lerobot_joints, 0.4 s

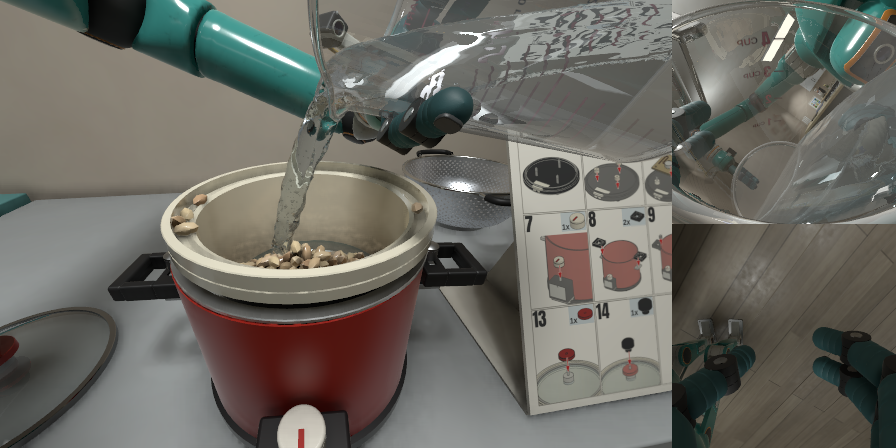R joints 100 89 -74 100 105 -99 120, 437 -380 310, -1 -5 -100, 7 -100 5, 40, tips 0 -29 146, 12 28 147, -12 28 146. L joints 68 68 -77 98 12 86 94, 328 121 309, -53 -78 32, -56 4 -83, 102, tips 0 61 146, 12 -58 147, -12 -58 147. Torso joints 473. Base. Head 46 29. Camera 171 65 272, 61 63 -48, 72 -70 0
{"right_j1.pos": 100.2, "right_j2.pos": 89.4, "right_j3.pos": -73.9, "right_j4.pos": 100.1, "right_j5.pos": 105.5, "right_j6.pos": -98.5, "right_j7.pos": 119.9, "right_grip.pos": 32, "right_thumb_x.pos": 0.0, "right_thumb_y.pos": -29.0, "right_thumb_z.pos": 145.6, "right_index_x.pos": 11.5, "right_index_y.pos": 27.8, "right_index_z.pos": 146.7, "right_middle_x.pos": -11.5, "right_middle_y.pos": 28.2, "right_middle_z.pos": 146.4, "left_j1.pos": 67.9, "left_j2.pos": 67.6, "left_j3.pos": -77.1, "left_j4.pos": 97.6, "left_j5.pos": 12.1, "left_j6.pos": 86.3, "left_j7.pos": 94.1, "left_grip.pos": 81, "left_thumb_x.pos": 0.0, "left_thumb_y.pos": 60.9, "left_thumb_z.pos": 145.6, "left_index_x.pos": 11.5, "left_index_y.pos": -58.2, "left_index_z.pos": 146.7, "left_middle_x.pos": -11.5, "left_middle_y.pos": -57.7, "left_middle_z.pos": 146.5, "t1.pos": 473.4, "forward.pos": 0.0, "left.pos": 0.0, "turn_left.pos": 0.0, "pan.pos": 45.9, "tilt.pos": 28.9}

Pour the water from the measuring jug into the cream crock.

{"right_j1.pos": 100.2, "right_j2.pos": 89.4, "right_j3.pos": -73.9, "right_j4.pos": 100.1, "right_j5.pos": 105.5, "right_j6.pos": -98.5, "right_j7.pos": 119.9, "right_grip.pos": 32, "right_thumb_x.pos": 0.0, "right_thumb_y.pos": -28.8, "right_thumb_z.pos": 145.7, "right_index_x.pos": 11.5, "right_index_y.pos": 27.6, "right_index_z.pos": 146.9, "right_middle_x.pos": -11.5, "right_middle_y.pos": 27.9, "right_middle_z.pos": 146.7, "left_j1.pos": 64.8, "left_j2.pos": 66.2, "left_j3.pos": -73.8, "left_j4.pos": 96.8, "left_j5.pos": 13.9, "left_j6.pos": 91.5, "left_j7.pos": 86.5, "left_grip.pos": 69, "left_thumb_x.pos": 0.0, "left_thumb_y.pos": 26.8, "left_thumb_z.pos": 145.5, "left_index_x.pos": 11.5, "left_index_y.pos": -31.2, "left_index_z.pos": 146.7, "left_middle_x.pos": -11.5, "left_middle_y.pos": -28.9, "left_middle_z.pos": 145.9, "t1.pos": 473.7, "forward.pos": 0.2, "left.pos": -0.2, "turn_left.pos": 0.0, "pan.pos": 45.8, "tilt.pos": 28.9}
